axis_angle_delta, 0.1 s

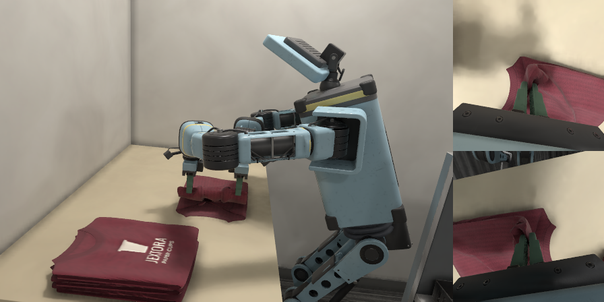R 345 164 92, 1 0 -100, -35 94 -1, 6. L 512 229 86, 1 0 -100, 34 -94 0, 7. Base. Camera 12 1254 617, 32 -89 -31, -93 -36 9

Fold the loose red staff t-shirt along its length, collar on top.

right position: -0.4 1.2 -2.2; rotation: 0.00 0.00 -1.00 1.5; gripper: 0.5
left position: -0.2 0.6 -2.1; rotation: 0.00 0.00 -1.00 1.0; gripper: 0.5
base: 0.0 0.0 0.0
